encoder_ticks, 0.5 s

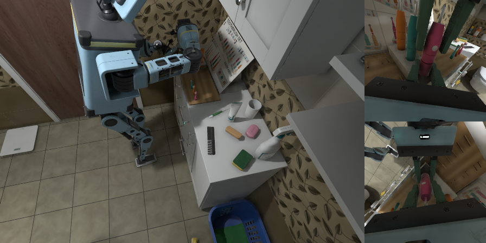R joints 99 -1 -89 78 -99 89 -58, 458 82 116, 2 1 -100, 69 72 1, 35. L joints 17 22 -18 111 -105 39 -53, 459 83 59, 55 -81 -20, -83 -56 0, 27. Torso joints 474. Base. Camera 11 -904 974, 23 50 -84, 92 -39 1
3179,2033,1040,2931,922,3065,1394,35,2239,2303,1840,3316,848,2494,1444,27,474,0,0,2048

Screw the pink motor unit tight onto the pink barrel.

3194,2033,1020,2934,936,3050,958,26,2239,2303,1840,3315,848,2494,1443,0,474,0,0,2048
